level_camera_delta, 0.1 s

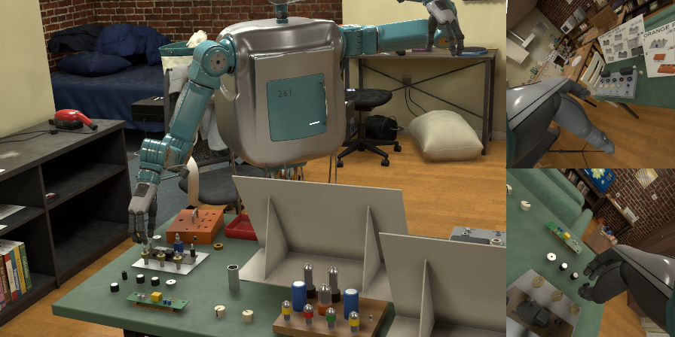R -319 702 1645, -1 100 0, -40 -1 -92, 24, tips 15 28 124, 24 66 125, 7 66 126. L 515 314 1960, 0 100 0, -41 0 91, 96, tips 15 12 123, 21 -106 124, 4 -106 125. Base. Camera 807, -2 31 95, 100 6 0

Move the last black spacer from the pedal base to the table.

R547500521500500500501t500500500m500500500 L500500500 B500500500
